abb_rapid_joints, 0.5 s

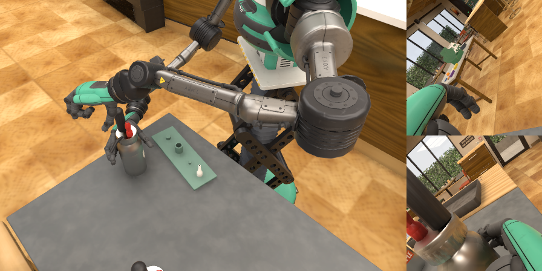R joints 28 2 -45 58 109 -32 -16, 464 184 92, -29 92 -26, 95 30 1, 96, tips 15 -12 123, 21 106 124, 4 106 125, -13 107 122, -28 105 102. L joints 91 77 -96 119 51 -35 30, 524 244 296, 37 3 -93, -82 48 -32, 57, tips 15 -11 124, 24 -83 125, 6 -83 125, -10 -40 66, -21 -39 60. Torso joints 361. Base. Camera 355 781 794, -12 -66 -74, -98 18 1
T_ROB_R: MoveAbsJ [27.5,1.7,-44.8,57.8,108.7,-31.9,-15.9], vmax, fine, tool0;
T_ROB_R: g_MoveTo 96.0;
T_ROB_R: Set_thumb [15.0,-12.4,122.8];
T_ROB_R: Set_index [21.0,106.0,124.1];
T_ROB_R: Set_middle [4.2,106.0,125.4];
T_ROB_R: Set_ring [-12.9,107.4,121.5];
T_ROB_R: Set_little [-28.0,104.7,102.0];
T_ROB_L: MoveAbsJ [91.3,77.4,-96.4,119.5,51.1,-35.3,29.8], vmax, fine, tool0;
T_ROB_L: g_MoveTo 57.0;
T_ROB_L: Set_thumb [15.0,-10.8,124.0];
T_ROB_L: Set_index [24.1,-82.6,125.0];
T_ROB_L: Set_middle [6.3,-82.9,125.1];
T_ROB_L: Set_ring [-9.6,-40.4,65.8];
T_ROB_L: Set_little [-21.4,-39.2,59.8];
Set_torso [361.3];
Set_base [0.0,0.0,0.0];

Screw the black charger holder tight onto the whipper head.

T_ROB_R: MoveAbsJ [28.3,12.5,-41.6,65.8,110.0,-38.1,-10.3], vmax, fine, tool0;
T_ROB_R: Set_thumb [14.6,-12.8,123.0];
T_ROB_R: Set_index [21.2,105.7,124.2];
T_ROB_R: Set_middle [4.1,105.9,125.3];
T_ROB_R: Set_ring [-12.5,106.6,121.6];
T_ROB_R: Set_little [-28.2,105.2,101.9];
T_ROB_L: MoveAbsJ [76.4,76.0,-86.4,125.2,15.6,-51.7,77.4], vmax, fine, tool0;
T_ROB_L: g_MoveTo 57.2;
T_ROB_L: Set_thumb [15.0,-11.1,124.0];
T_ROB_L: Set_middle [5.9,-82.5,125.1];
T_ROB_L: Set_ring [-9.6,-40.4,66.0];
T_ROB_L: Set_little [-21.3,-39.2,59.8];
Set_base [0.0,0.1,0.0];
